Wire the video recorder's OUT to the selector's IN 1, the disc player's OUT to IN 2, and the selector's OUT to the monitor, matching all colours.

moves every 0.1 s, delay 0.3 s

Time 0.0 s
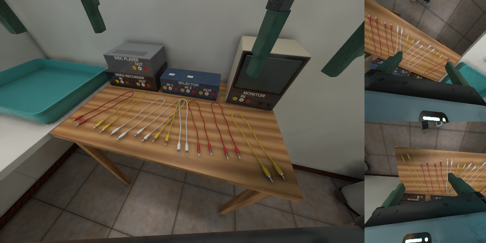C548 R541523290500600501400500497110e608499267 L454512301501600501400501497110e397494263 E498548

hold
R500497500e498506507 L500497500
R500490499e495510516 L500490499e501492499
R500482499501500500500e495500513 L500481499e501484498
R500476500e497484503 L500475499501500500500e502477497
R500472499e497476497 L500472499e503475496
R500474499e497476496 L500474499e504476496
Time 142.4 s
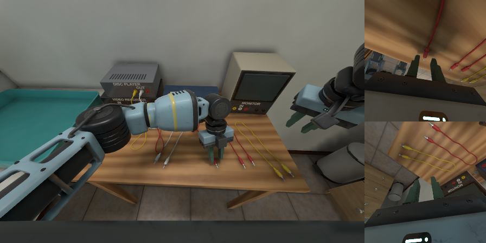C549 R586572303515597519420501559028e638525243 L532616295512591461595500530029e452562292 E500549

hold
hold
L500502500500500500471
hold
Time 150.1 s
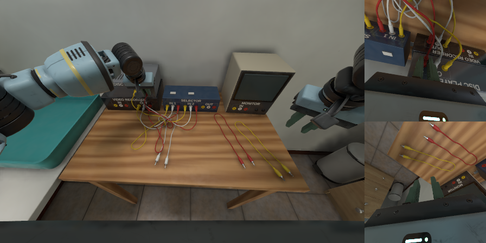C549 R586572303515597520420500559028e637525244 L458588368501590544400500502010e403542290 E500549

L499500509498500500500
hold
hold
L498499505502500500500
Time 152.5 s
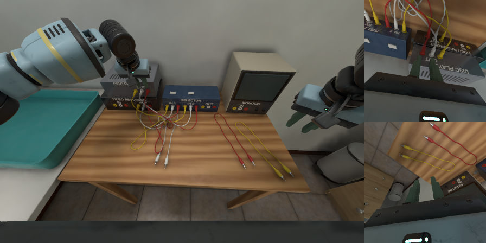C549 R586572303515597520420500559028e637525243 L456574365501591541400500502021e401534288 E500549

hold
R493495499501506500500 L498493493499501500500e493494495
R483491498501513499500 L493488483499503500500e486491492
R468492497501524499500 L482488469498508500500e469496482
R457497497501533498500 L473494458497512500500e458500474
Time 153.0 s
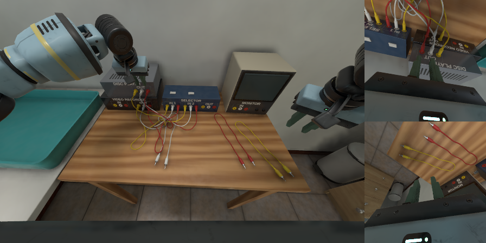C549 R586572303515597519420500560028e637524244 L456573364501591541400500502021e400533287 E500549

R451503497500539497500 L468499452496513500500e455501468
R449506498500541498500 L467501450495514500500
R447509498501543498500 L466503448495516501500
R445512497501545497500 L464506445495516502500
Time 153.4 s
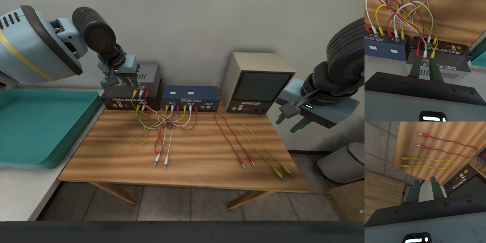C549 R574569302522596515443500582028e628516255 L449569352505592538401500513021e389532281 E500549

R442513497500546497500e441493535 L463505445495516502500
R441515498500546497500e441497529 L463505446495516502500
R441517498500546497500e443503525 L467504451496515502500
R441518498499546498500e448509521 L473502458496512501500
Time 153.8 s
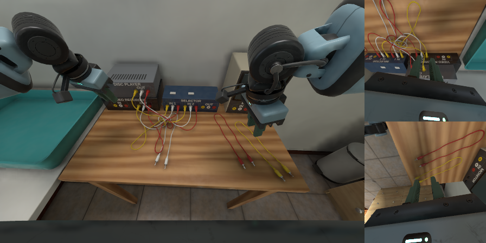C549 R551574301531595499503500600028e605510275 L434571330511594531406500534021e371535264 E500549

R440520498499546498500e451512517 L480502469497509501500
R439523498499545498500e455516514 L486502479498506501500
R439524499498545499500e460518511 L492501488499504501500
R439526500498545500500e465519508
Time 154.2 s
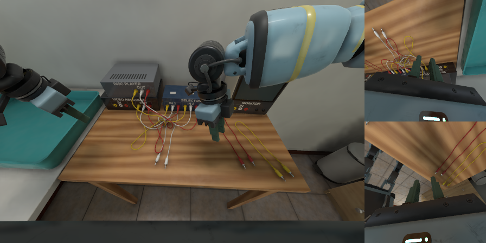C549 R521581300524594475571500570028e576511288 L419572308515596522416500554021e358538241 E500549

R441528500498543500500e468520506 L500500500499500500500
R444530501498541500500e472520504
R453529502499535500500
R463528502500527500500
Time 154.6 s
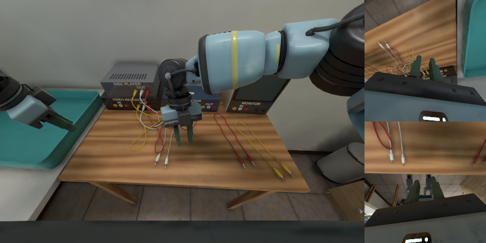C549 R498590299508592463598500519028e562517291 L416572304515597521419500558021e357538238 E500549

R476524501500518501500
R488520501500510501500
R496512501
hold
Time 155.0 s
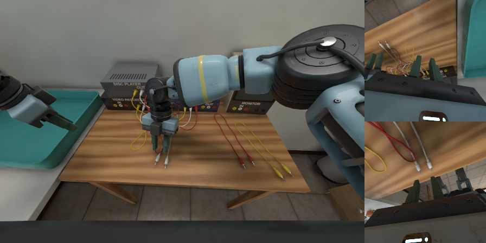C549 R477603300488591461595499468028e551526293 L416572304515597520419500558021e357538238 E500549

hold
hold
R500500500500501500500
R500501500500500500500
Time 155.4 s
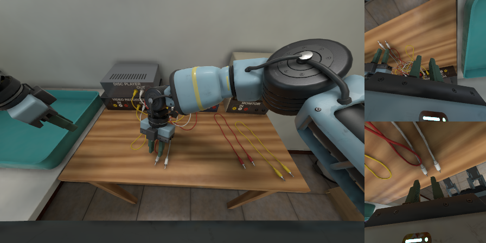C549 R474609300484591462592500460028e549529293 L416572304515597520419500558021e357538238 E500549

R500503500500496500500
R500507499500493500500
R500515499500491501500
R500520499500491500500
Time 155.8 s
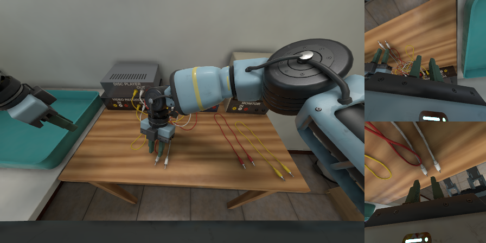C549 R474609300485591462592500462028e548530293 L416572304515597520419500558021e357538238 E500549

R500520499500494500500
R500517499
R500513500
R500509500
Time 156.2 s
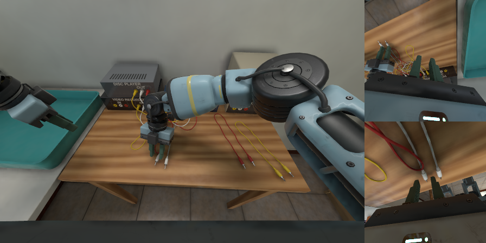C549 R474616299489591461596500473028e545535293 L416572304515597520419500558021e357538238 E500549

hold
hold
hold
R500503500500500500472
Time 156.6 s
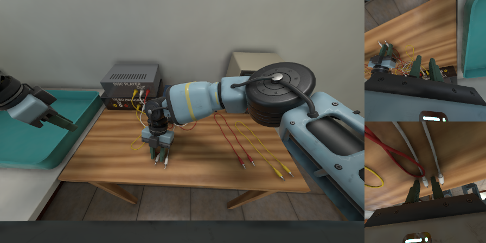C549 R474620299489591461596500473028e545538293 L416572304515597520419500558021e357538238 E500549

hold
hold
hold
R500499500500499500500
R502489501500497500500
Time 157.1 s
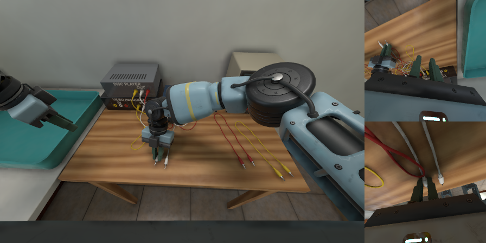C549 R474620299489591461596500473011e545538293 L416572304515597520419500558021e357538238 E500549

R507477505500490500500
R517468512501477500500
R525469518500465500500
R530475523500458500500 L500500500
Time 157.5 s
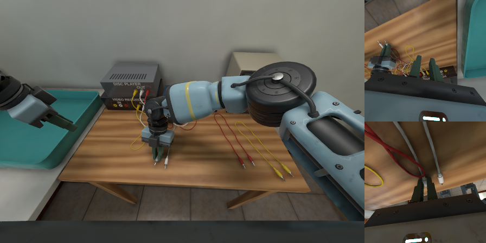C549 R475617300490591460597500477010e546535293 L416572304515597520419500558021e357538238 E500549

R533484524500454500500e491494498
R534489525500453500500
R533492525500453500500
R532495525500453500500
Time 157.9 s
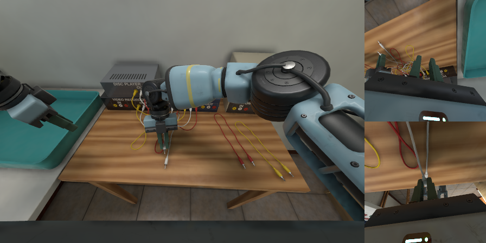C549 R486605308511591461596501529010e544532292 L416572304515597520419500558021e357538238 E500549

R532497526500453500500
R532499526500453500500
R531500526500453500500e522485500
R530501526500453500500e525484500
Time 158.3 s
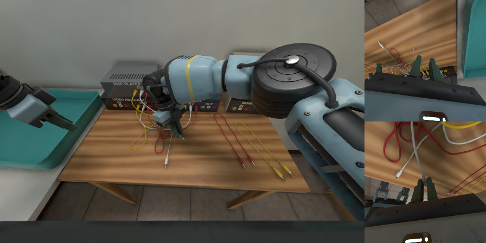C549 R500602318534591477555500584010e546529292 L416572304515597520419500558021e357538238 E500549

R528501526500453501500
R527502526500453501500
R527504527500453500500
R526505527500453500500
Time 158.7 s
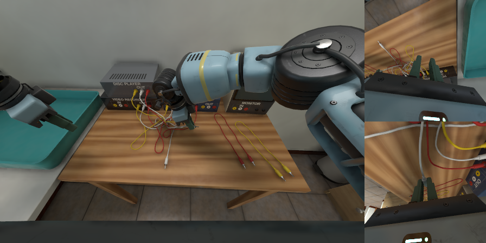C549 R513602330541591505488500599010e557523293 L416572304515597520419500558021e357538238 E500549

R525506527500453501500e544497495
R524508527500454501500e542501494
R522510528500457500500e540507493
R519513529500463500500e532514495
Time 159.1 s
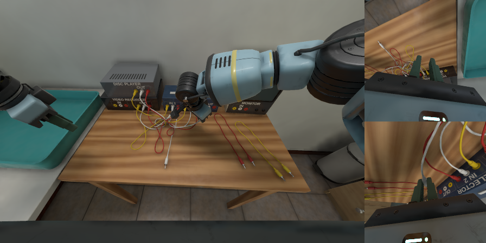C549 R525603341528591530427500568010e574521291 L416572304515597520419500558021e357538238 E500549

R515513527500472500500e520516498
R509512522500483500500e508512500
R503509515500492500500e500509502
R500504507
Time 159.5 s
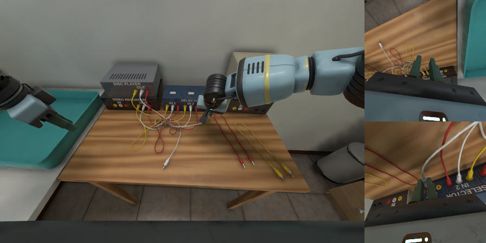C549 R534608354506591540401500516010e588526289 L416572304515597520419500558021e357538238 E500549

hold
R500499500501500500500
hold
hold
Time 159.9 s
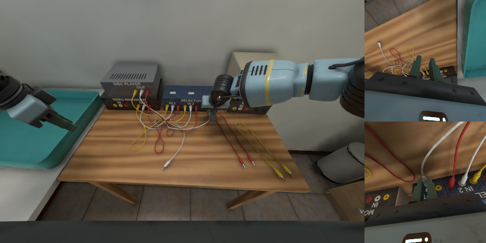C549 R536611359502592540400500505010e588529290 L416572304515597520419500558021e357538238 E500549

R499500503
R499501506
R499501506
R500500505
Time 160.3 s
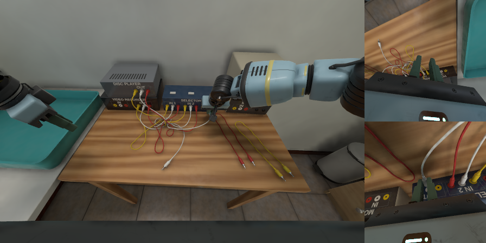C549 R536611359502591541400500505010e588529290 L416572304515597520419500558021e357538238 E500549

R500500504
R500500504
R500500505
R500500507
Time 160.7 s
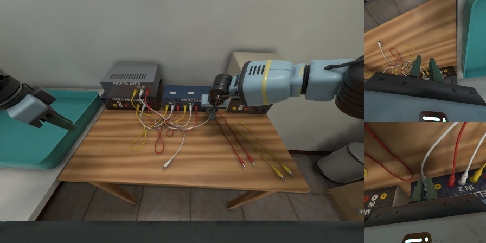C549 R535611361502591541400500505010e586530290 L416572304515597520419500558021e357538238 E500549

R500500505
hold
hold
R500501505501500500500
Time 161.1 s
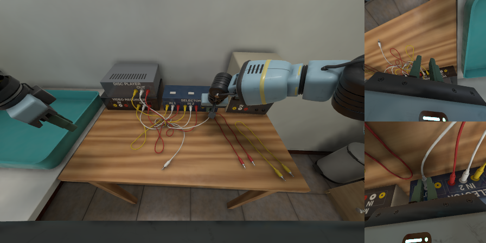C549 R536611363502591540400500505010e585531291 L416572304515597520419500558021e357538238 E500549

R500501509503500500500
R501502511505500500500
R501502514507499500500
R501502514506499500500
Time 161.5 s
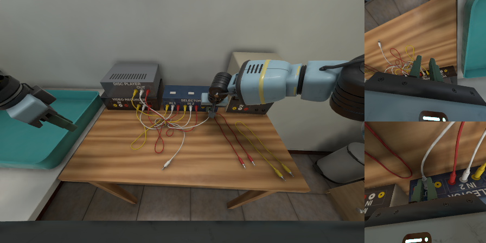C549 R536611364502591541400500505010e585531291 L416572304515597520419500558021e357538238 E500549

hold
R501501511500500500500
R500500509497500500500
hold
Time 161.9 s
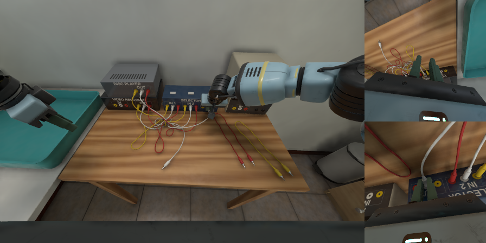C549 R536612366502589545400500505010e585531292 L416572304515597520419500558021e357538239 E500549

hold
hold
R500500506501500501500
R500500503500500501500
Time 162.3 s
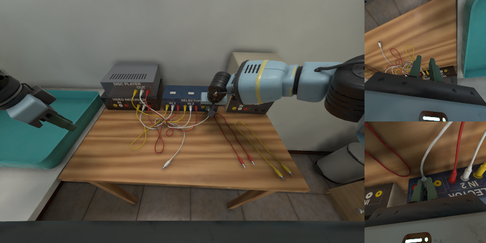C549 R536612366503591541400501505010e584532292 L416572304515597520419500558021e357538239 E500549

R500500501
R500500499
hold
hold
hold
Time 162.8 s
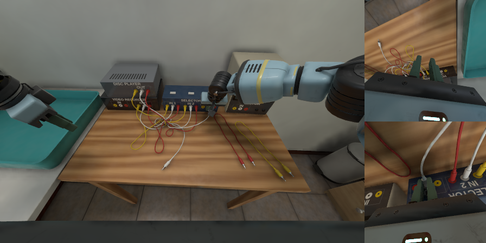C549 R536612366502591540400500505010e584532291 L416572304515597520419500558021e357538238 E500549

R500500498
R500500498499500500511
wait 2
R500499500
R499495498500501500500
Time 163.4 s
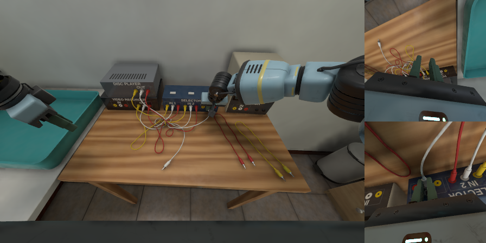C549 R536612365502591541400500505020e585532291 L416572304515597520419500558021e357538238 E500549

R498487492500504500500
R495480484500514500507
R491476475500528499500e485476499
R486479470500538499500e473476501
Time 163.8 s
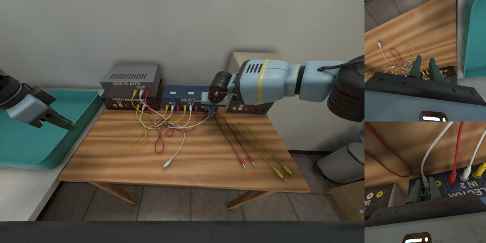C549 R536610364502591540400500506021e585530291 L416572304515597520419500558021e357538238 E500549

R485484469499544499500e466482502
R484489469499546499500
R483494469500547499500
R482494470500547500500
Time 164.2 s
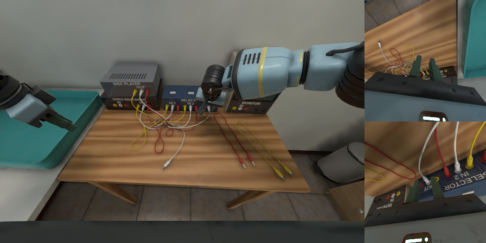C549 R531601354519591536412500548028e576521291 L416572304515597520419500558021e357538238 E500549

R482496469500547500500
R481497469500547499500
R479498469500547499500
R478499470500547500500e481506500
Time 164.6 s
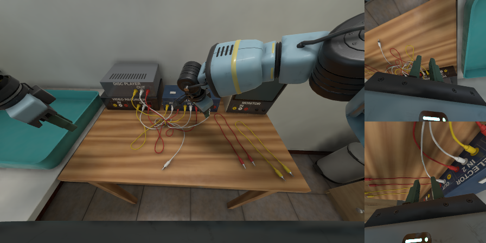C549 R524598342536591518455500589028e565520292 L416572304515597520419500558021e357538238 E500549

R478500470500547500500e486505500
R478501470500547500500e493504500
R477502470500547500500e499504501
R476501471500547500500e504501501
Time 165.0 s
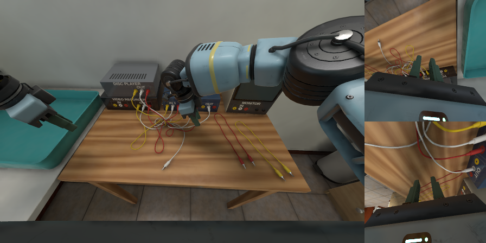C549 R514597327539591487532500595028e553523292 L416572304515597520419500558021e357538238 E500549

R475502471500547500500e509499501
R475504471500547499500e512496500
R475504472500547500500e514493500
R475506473499547500500e515491499
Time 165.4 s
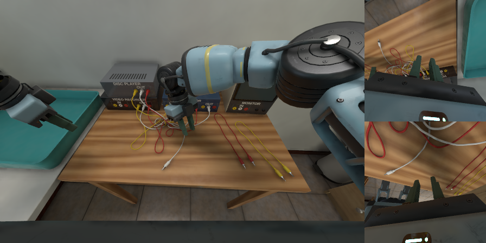C549 R504598314521591465585500552028e554524293 L416572304515597520419500558021e357538238 E500549

R475507474499546500500
R478510477500542500500
R482513481500537500500
R486513486500528500500
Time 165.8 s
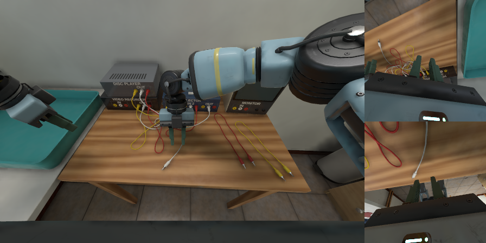C549 R493600302494591460599500486028e560520292 L416572304515597520419500558021e357538238 E500549

R491515491500518500500
R495512495500509500500
R498506498
R500502500500501500500
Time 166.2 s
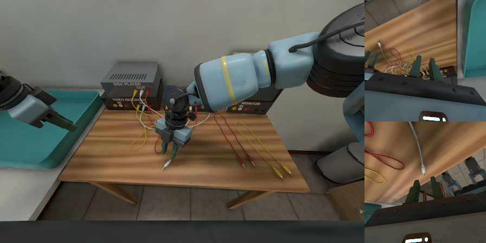C549 R486605295477591466583500444028e562517291 L416572304515597520419500558021e357538238 E500549

R500500500
hold
R500502500
R499507500
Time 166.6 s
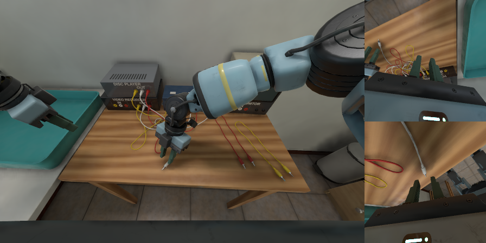C549 R484609294474591469578500437028e561517291 L416572304515597520419500558021e357538238 E500549

R499513500
R500518499
R500519500
R500517500
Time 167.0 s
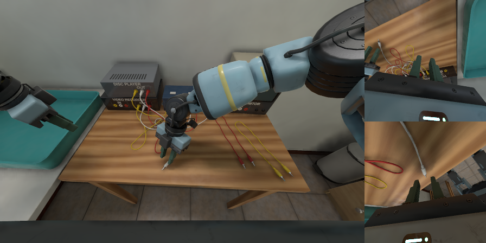C549 R484610294474591469578500437028e560519292 L416572304515597520419500558021e357538238 E500549

R500514500
R500510500
R500506500
R500503500
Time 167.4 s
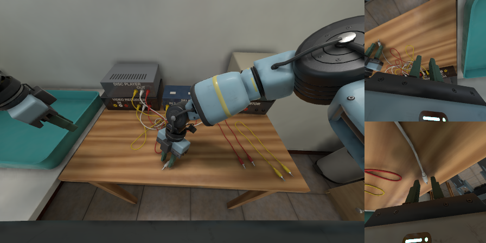C549 R484617294474591468578500437028e559523293 L416572304515597520419500558021e357538238 E500549

R500502500
hold
hold
R500502500500500499472
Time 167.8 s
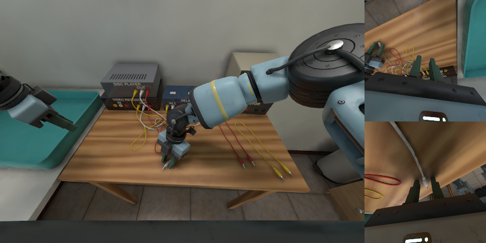C549 R484620294474591469578500437028e559525293 L416572304515597520419500558021e357538238 E500549

hold
hold
hold
R503496499499499500500
R505486500499497500500
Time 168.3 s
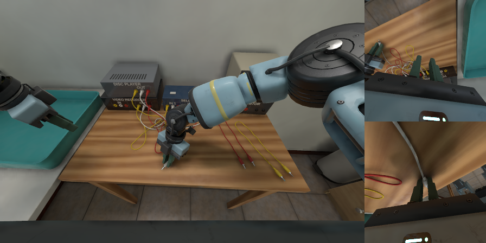C549 R484620294474592469578500437010e558525293 L416572304515597520419500558021e357538238 E500549

R513474505500488500500
R527467509500474500500
R540468514500462500500
R548474517500456500500
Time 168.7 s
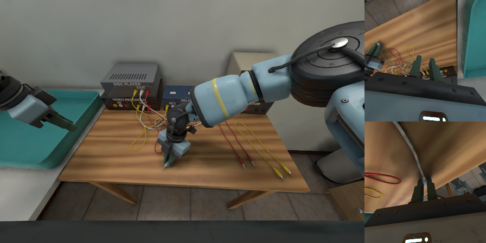C549 R485616294476591467580500440010e561522293 L416572304515597520419500558021e357538238 E500549

R552481518500453500500e513496498
R552486519500451500500
R552489520500451500500
R552491520500451500500
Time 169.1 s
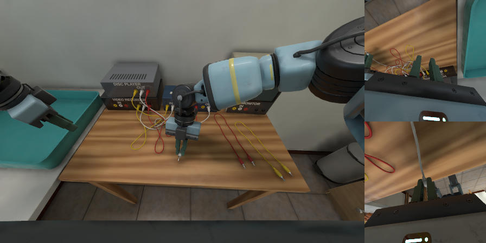C549 R503604300497592460600500492010e569520292 L416572304515597520419500558021e357538238 E500549

R552493521500452500500e517492495
R551495521500452499500e518491494
R550496521500452500500e526492492
R549497522500452500500e531493490
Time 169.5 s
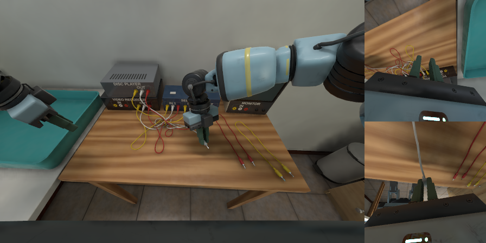C549 R526599309524592468580501560010e576518290 L416572304515597520419500558021e357538238 E500549

R549499522500452500500e535493487
R547500522500451500500e541495483
R545500523500451501500e549505480
R545501523500452501500e553509475
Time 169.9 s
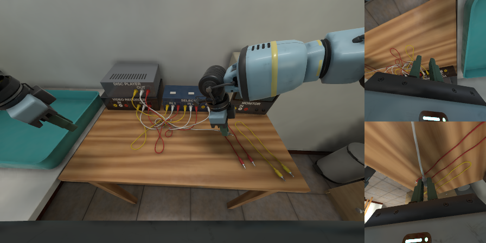C549 R547597318540591491522500598010e589515286 L416572304515597520419500558021e357538238 E500549

R543503523500453501500e555517471
R541503522500453500500e553520467
R539505522501455500500e544518467
R536506521501459500500e536514468
